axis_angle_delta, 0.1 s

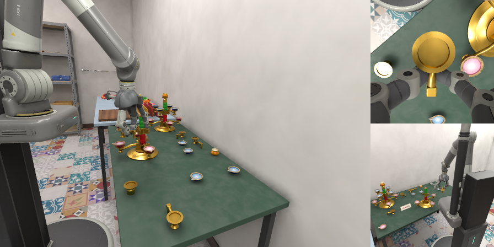R 410 -9 203, -1 5 -100, 46 89 4, 5, tips 0 -16 175, 30 94 176, 0 12 178, -30 94 176. Base. Camera 493 -761 455, 20 94 -28, 98 -19 5

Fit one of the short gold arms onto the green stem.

position: -0.5 2.8 -0.2; rotation: 0.01 0.00 1.00 21.0; gripper: 0.0; thumb: 0.0 2.3 -1.2; index: 0.0 0.0 0.0; middle: 0.0 -3.7 -2.2
